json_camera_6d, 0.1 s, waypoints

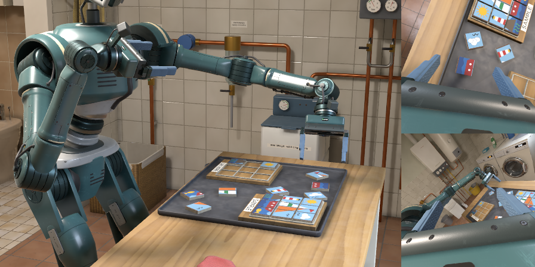R -102 -184 1505, 79 -6 61, 53 58 -62, 110. L 354 68 1795, -13 95 -30, -98 -7 20, 108. Base. Camera 1426, 0 -97 -26
{"right": {"position": [-0.102, -0.184, 1.505], "rotation": [0.318, -0.813, -0.487, 0.527, 0.579, -0.622], "gripper": 0.110}, "left": {"position": [0.354, 0.068, 1.795], "rotation": [-0.170, -0.320, -0.932, -0.977, -0.066, 0.200], "gripper": 0.108}, "base": [0.000, 0.000, 0.000]}

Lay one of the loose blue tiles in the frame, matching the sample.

{"right": {"position": [-0.102, -0.184, 1.504], "rotation": [0.318, -0.813, -0.487, 0.527, 0.579, -0.622], "gripper": 0.110}, "left": {"position": [0.352, 0.103, 1.794], "rotation": [-0.161, -0.323, -0.933, -0.979, -0.066, 0.191], "gripper": 0.063}, "base": [0.000, 0.000, -0.001]}
